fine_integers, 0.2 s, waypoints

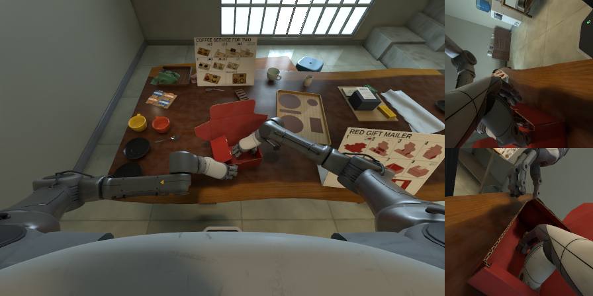R 548 -116 19, 7 2 -100, -22 98 0, 58, tips 12 13 134, 25 86 135, 7 88 135, -11 89 132. L 437 -4 101, 59 -27 -76, 44 90 2, 67, tips 12 -8 134, 25 -91 135, 7 -91 135, -11 -92 131. Base. Head 0 57. Camera 120 2 757, 54 0 -84, 0 -100 0
54820,-11587,1873,-3428,30533,172,5787,1249,1325,13370,2473,8648,13490,662,8817,13488,-1140,8897,13158,43654,-431,10072,5557,23724,-1806,6662,1166,-826,13380,2526,-9123,13532,681,-9092,13548,-1094,-9158,13148,0,0,0,4,9984

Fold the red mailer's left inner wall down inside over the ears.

54768,-12002,844,-3308,30571,167,7444,1163,672,13289,2674,10655,13483,658,8837,13491,-1143,8852,13159,43855,-631,9072,5601,23806,-1988,5234,1255,-1405,13432,2529,-9136,13532,679,-9105,13551,-1091,-9171,13149,6,-23,-9,24,9973
